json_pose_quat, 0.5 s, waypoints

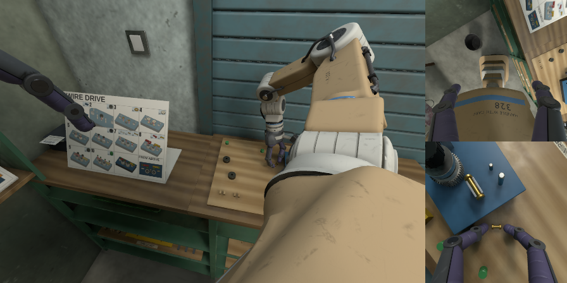R 140 -611 28, -30 8 -95, 26 96 0, 27, tips 0 -22 146, 0 21 146. L 280 -46 437, 0 0 -100, 0 -100 0, 126, tips 0 75 146, 0 -74 147. Base. Head -54 40. Camera 68 -74 543, 44 -62 -65, -81 -58 0
{"right": {"position": [0.140, -0.611, 0.028], "rotation": [0.157, -0.131, -0.979, -0.021], "gripper": 0.027, "thumb": [0.000, -0.022, 0.146], "index": [0.000, 0.021, 0.146]}, "left": {"position": [0.280, -0.046, 0.437], "rotation": [0.001, -1.000, 0.000, 0.001], "gripper": 0.126, "thumb": [0.000, 0.075, 0.146], "index": [0.000, -0.074, 0.147]}, "base": [0.000, 0.000, 0.000], "head": [-0.948, 0.700]}

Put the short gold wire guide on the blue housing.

{"right": {"position": [0.140, -0.610, 0.025], "rotation": [0.156, -0.131, -0.979, -0.020], "gripper": 0.001, "thumb": [0.000, -0.014, 0.146], "index": [0.000, 0.012, 0.147]}, "head": [-0.947, 0.700]}
